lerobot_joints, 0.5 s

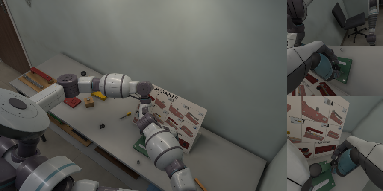R joints 112 64 -87 124 48 -98 104, 667 -330 113, -1 -1 -100, 69 -72 0, 23, tips 22 36 154, 34 79 155, 9 80 155. L joints 110 12 -81 78 114 -83 -73, 670 -170 114, 0 0 -100, 73 68 -1, 24, tips 22 -35 154, 34 -79 155, 9 -81 155. Torso joints 391. Base. Camera -37 -653 1250, 58 40 -71, 58 -82 1
{"right_j1.pos": 111.6, "right_j2.pos": 63.7, "right_j3.pos": -87.3, "right_j4.pos": 123.8, "right_j5.pos": 48.2, "right_j6.pos": -98.4, "right_j7.pos": 104.1, "right_grip.pos": 19, "right_thumb_x.pos": 21.8, "right_thumb_y.pos": 36.2, "right_thumb_z.pos": 153.8, "right_index_x.pos": 33.8, "right_index_y.pos": 79.3, "right_index_z.pos": 154.7, "right_middle_x.pos": 8.8, "right_middle_y.pos": 79.5, "right_middle_z.pos": 154.6, "left_j1.pos": 109.7, "left_j2.pos": 12.1, "left_j3.pos": -80.7, "left_j4.pos": 77.9, "left_j5.pos": 113.7, "left_j6.pos": -83.1, "left_j7.pos": -73.3, "left_grip.pos": 20, "left_thumb_x.pos": 21.8, "left_thumb_y.pos": -35.4, "left_thumb_z.pos": 153.5, "left_index_x.pos": 33.9, "left_index_y.pos": -79.1, "left_index_z.pos": 154.8, "left_middle_x.pos": 8.6, "left_middle_y.pos": -80.7, "left_middle_z.pos": 154.6, "t1.pos": 391.3, "forward.pos": 0.0, "left.pos": 0.0, "turn_left.pos": 0.0}

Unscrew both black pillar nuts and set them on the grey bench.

{"right_j1.pos": 111.1, "right_j2.pos": 68.0, "right_j3.pos": -87.4, "right_j4.pos": 125.6, "right_j5.pos": 46.4, "right_j6.pos": -87.0, "right_j7.pos": 90.7, "right_grip.pos": 3, "right_thumb_x.pos": 22.8, "right_thumb_y.pos": 55.0, "right_thumb_z.pos": 148.5, "right_index_x.pos": 32.7, "right_index_y.pos": 70.2, "right_index_z.pos": 152.8, "right_middle_x.pos": 8.9, "right_middle_y.pos": 71.2, "right_middle_z.pos": 152.1, "left_j1.pos": 109.7, "left_j2.pos": 15.6, "left_j3.pos": -81.7, "left_j4.pos": 83.3, "left_j5.pos": 110.9, "left_j6.pos": -74.1, "left_j7.pos": -60.5, "left_grip.pos": 4, "left_thumb_x.pos": 22.8, "left_thumb_y.pos": -49.9, "left_thumb_z.pos": 149.6, "left_index_x.pos": 32.7, "left_index_y.pos": -71.0, "left_index_z.pos": 152.7, "left_middle_x.pos": 8.3, "left_middle_y.pos": -73.2, "left_middle_z.pos": 152.4, "t1.pos": 392.5, "forward.pos": 0.0, "left.pos": -0.1, "turn_left.pos": 0.0}
